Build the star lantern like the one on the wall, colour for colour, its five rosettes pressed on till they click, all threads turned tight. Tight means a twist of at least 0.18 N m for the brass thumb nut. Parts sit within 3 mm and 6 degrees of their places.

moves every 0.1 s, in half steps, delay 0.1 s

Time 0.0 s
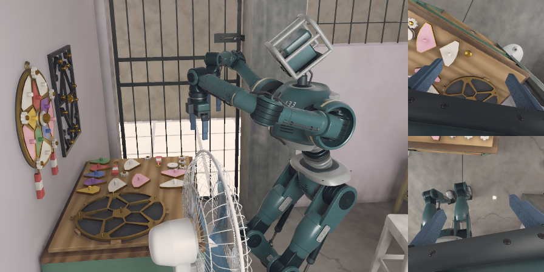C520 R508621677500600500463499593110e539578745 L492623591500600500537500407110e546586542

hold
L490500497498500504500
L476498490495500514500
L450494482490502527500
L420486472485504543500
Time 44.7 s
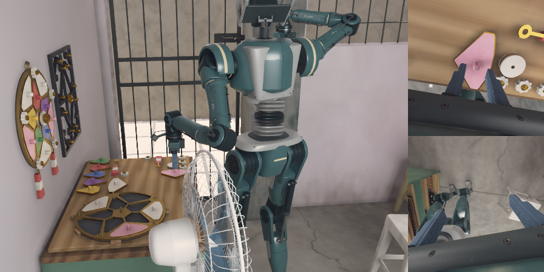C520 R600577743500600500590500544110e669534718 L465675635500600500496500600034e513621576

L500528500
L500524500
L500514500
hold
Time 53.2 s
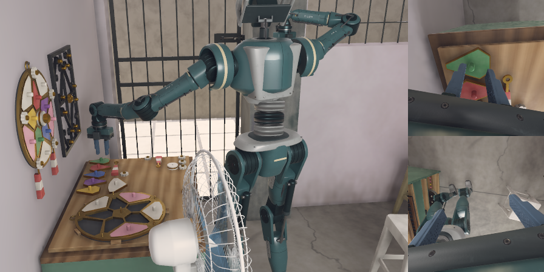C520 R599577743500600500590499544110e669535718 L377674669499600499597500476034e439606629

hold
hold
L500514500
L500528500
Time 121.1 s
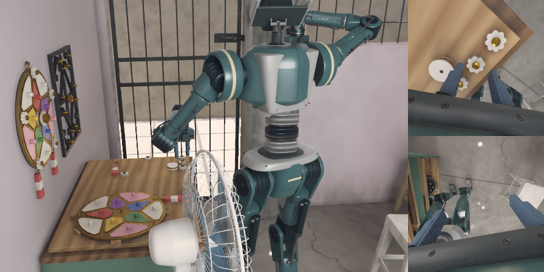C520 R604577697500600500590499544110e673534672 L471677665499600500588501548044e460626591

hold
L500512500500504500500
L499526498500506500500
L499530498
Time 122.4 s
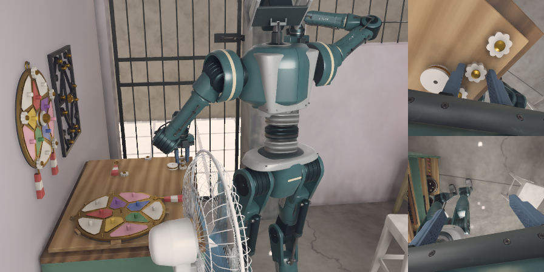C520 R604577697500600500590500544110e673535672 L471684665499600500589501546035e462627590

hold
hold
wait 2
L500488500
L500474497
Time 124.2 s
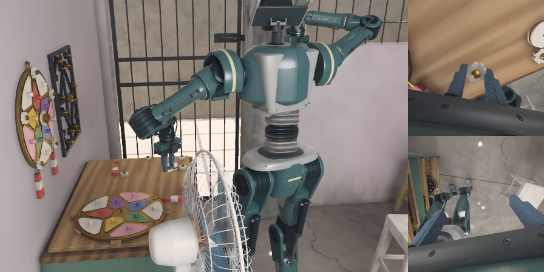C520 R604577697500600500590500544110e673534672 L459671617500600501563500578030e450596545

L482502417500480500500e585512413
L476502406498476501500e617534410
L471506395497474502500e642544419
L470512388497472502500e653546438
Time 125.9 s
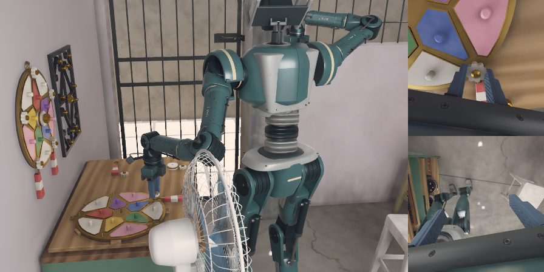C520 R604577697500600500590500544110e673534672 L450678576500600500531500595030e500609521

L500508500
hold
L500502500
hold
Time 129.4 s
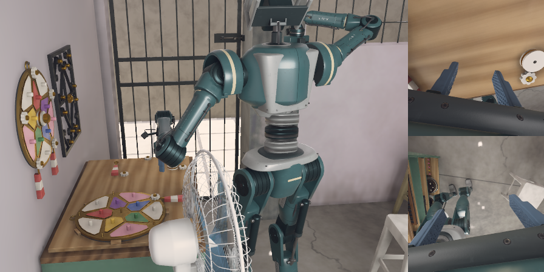C520 R604577697500600500590499544110e673535672 L456671621499600499539501592060e469621548

L519512615502504499500e463516609
L517518601502504499500e482518597
L512522581502504499500
L508520549
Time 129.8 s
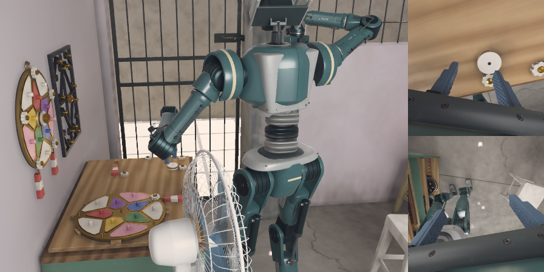C520 R604577697500600500590499544110e673534672 L460673647499600499542502591060e460624571

L505514521
L502508506
hold
hold
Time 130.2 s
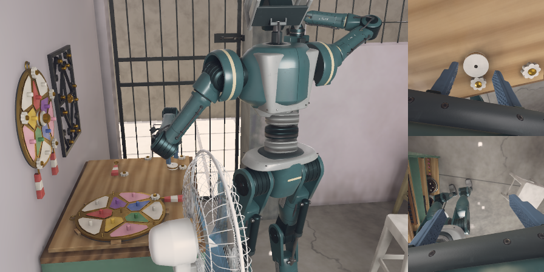C520 R604577697500600500590499544110e673534672 L461676652499600499543501590060e462627577

hold
L500512500
L499524498
L500530500
L500528500
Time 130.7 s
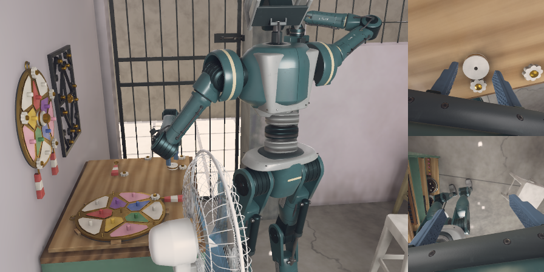C520 R604577697500600500590500544110e673534672 L460679652499600500543501590060e462627577

L500518500
L500510500
hold
hold
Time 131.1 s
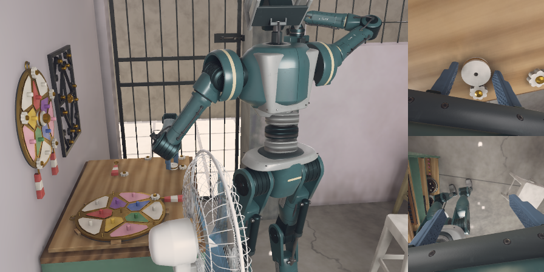C520 R604577697500600500590500544110e673534672 L460683652499600500543501590060e463628577

L500500500500500500460
L500500500500500500460
L500500500500500500460
L500500500500500500460
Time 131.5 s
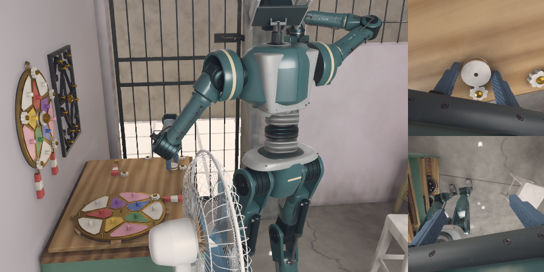C520 R604577697500600500590500544110e673534672 L460683652499600500543501590051e463628577

L500500500500500500490
L500500500500500500490
L500500500500500500490
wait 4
L494486485
L487472465
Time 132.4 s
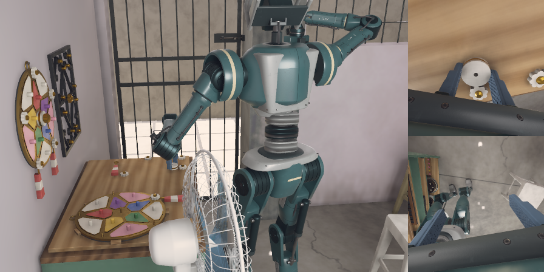C520 R604577697500600500590499544110e673534672 L460683652499600500543501590046e463628577

L476456436
L464446410
L456446391e474428393
L455454384e483416389
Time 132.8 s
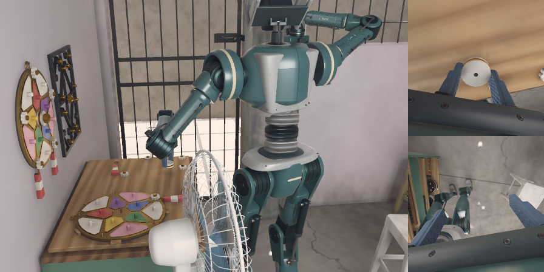C520 R604577697500600500590500544110e673534672 L455674639499600500543500590046e458620564

L456472386e514434393
L455488384e543456399
L453500381e559466408
L453502381
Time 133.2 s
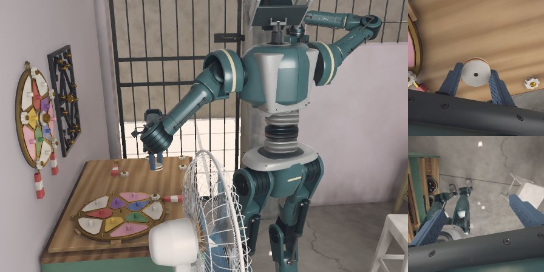C520 R604577697500600500590500544110e673534672 L447667617499600500543500590046e461606540

L453502381498500501500e572482433
L453502381e591516451
L453502381e592534470
L455504380e580534484
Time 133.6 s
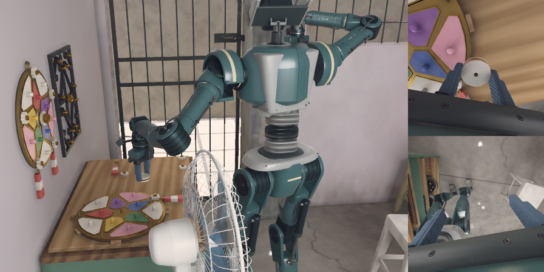C520 R604577697500600500590500544110e673534672 L436667589499600501544500590046e477603525

L457510383e562530494
L459518386e541514495
L465522401e523508498
L472524421e517518507
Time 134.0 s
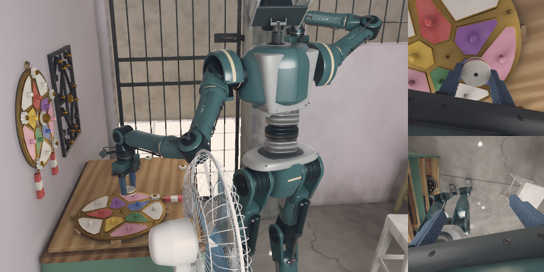C520 R604577697500600500590500544110e673534672 L426668564499600500544500590046e490608523

L484522455e511520512
L494518482
hold
L500504500
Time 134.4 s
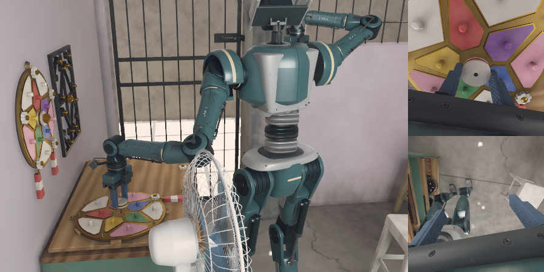C520 R604577697500600500590499544110e673534672 L422672553499600500543500590046e492611524

hold
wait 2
L500502500
L500504500
L500508500
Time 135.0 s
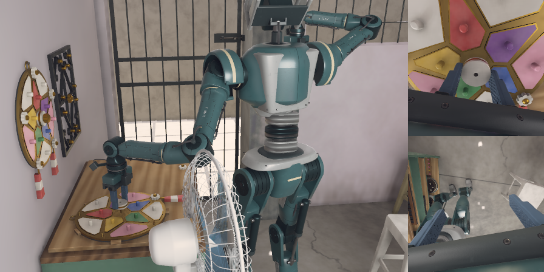C520 R604577697500600500590500544110e673534672 L422673552499600500543500590046e492611524

L500510500498500501500
L501510502494500505500
L501508504489500505500
L502506503491500504500
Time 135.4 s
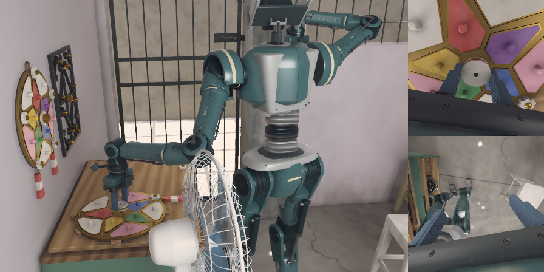C520 R604577697500600500590499544110e673534672 L422675552497600497543504590046e492611525

L501508504
L501512502503500498500
L501512502508500497500
L500510500509500496500
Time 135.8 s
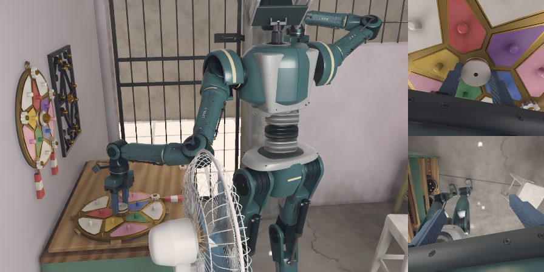C520 R604577697500600500590499544110e673534672 L422677552497600494543506590046e492612525

L500510500508500497500
L498510501506500498500
L500510500
L500506500502500499500
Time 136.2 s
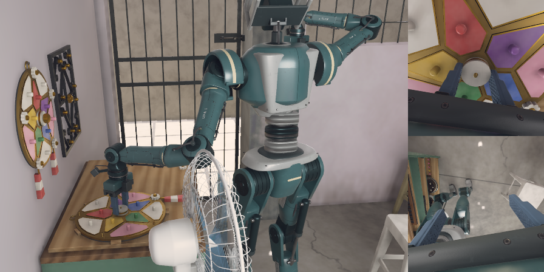C520 R604577697500600500590500544110e673534672 L422679552498600499543501590046e492613526

L500502500502500499500
hold
hold
L500502500500500500510
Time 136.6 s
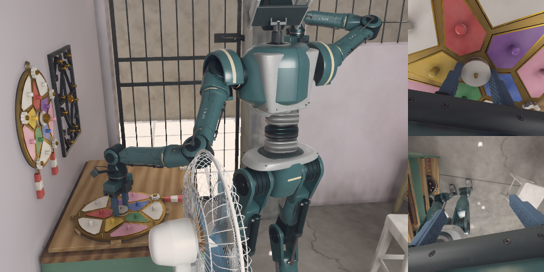C520 R604577697500600500590500544110e673534672 L422680552499600500543500590046e492613526

hold
hold
hold
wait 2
L500488500
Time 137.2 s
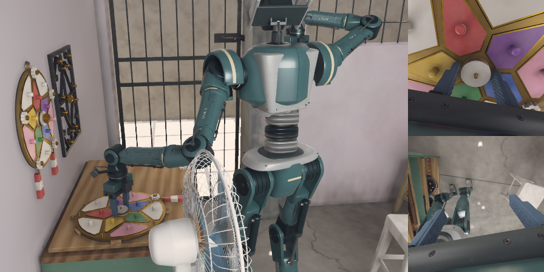C520 R604577697500600500590500544110e673534672 L422680552499600500543500590056e492613526

L500474503
L501462514
L502456533
L505460565500498500500
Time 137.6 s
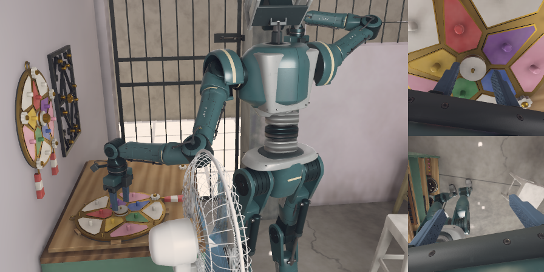C520 R604577697500600500590499544110e673534672 L422674555499600500543500590056e492611525

L505470595500496500488
L506486614500496500500e457526536
L507496621500496500500e453532547
L508500623502496499500e447528553
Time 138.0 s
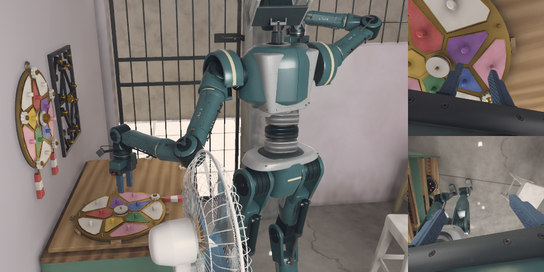C520 R604577697500600500590499544110e673534672 L423669572499600500541501591045e485614529

L506500624502496499500e445526560
L508500623500494500500e446526569
L507498626e436512569
L508498623502496499500e435500570
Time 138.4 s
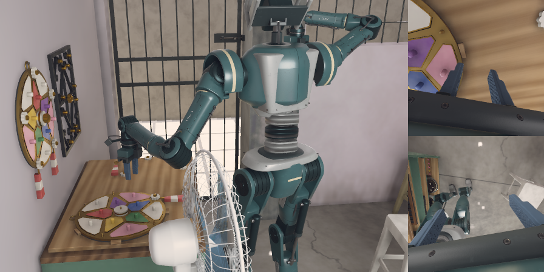C520 R604577697500600500590499544110e673534672 L425669603499600500537501593044e474620542

L508500623502496499500e442504580
L509500625502496499500e445502587
L508500623502496499500
L507502626502496499500e466504604
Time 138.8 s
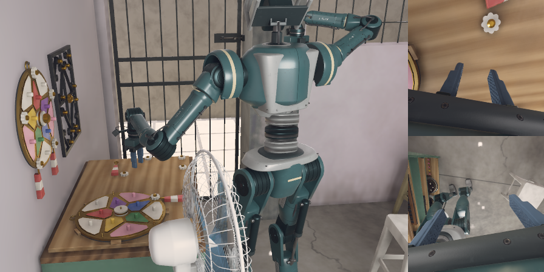C520 R604577697500600500590499544110e673535672 L426669626499600499535501594044e460620559

L507506626502496499500e477504608
L507512626503496500500e488502613
L511520623503496500500e495498612
L510526619500496500500
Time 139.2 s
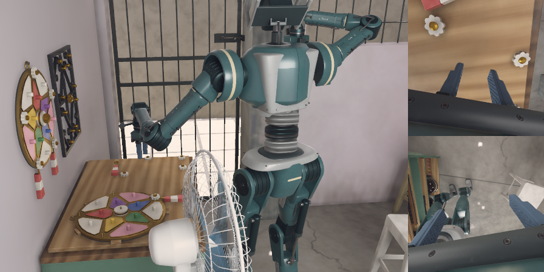C520 R604577697500600500590499544110e673534672 L428671656499600500531501595044e455621583

L507528609500496500500
L506524580
L504518549503498500500
L502510523
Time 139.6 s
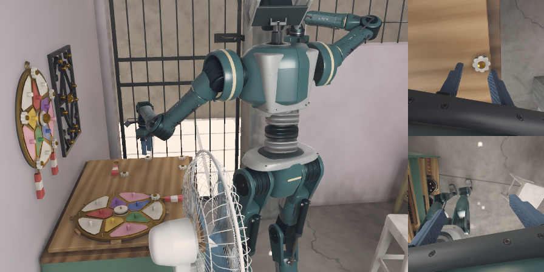C520 R604577697500600500590499544110e673534672 L429676676499600499529502596044e457620606

hold
hold
hold
L499514498500504500500
L499526498500506500500
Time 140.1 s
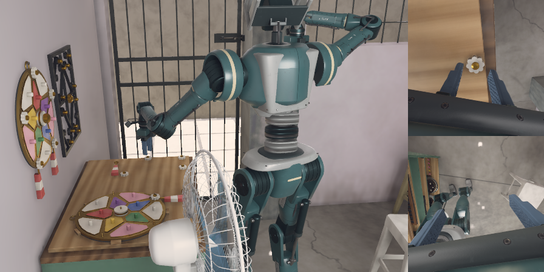C520 R604577697500600500590499544110e673534672 L429676678499600500528501596044e458619609

L502530499500504500500
L502528499
L500522500
L500512500
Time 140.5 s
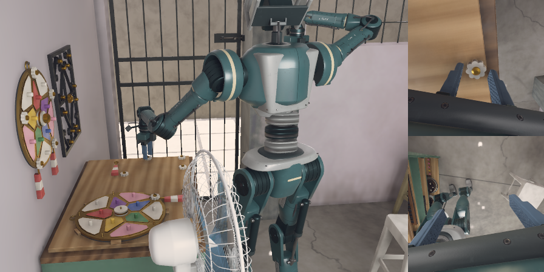C520 R604577697500600500590500544110e673534672 L429682678499600500531501595044e459620609

hold
L500500500
L500500500500500500460
L500500500500500500460
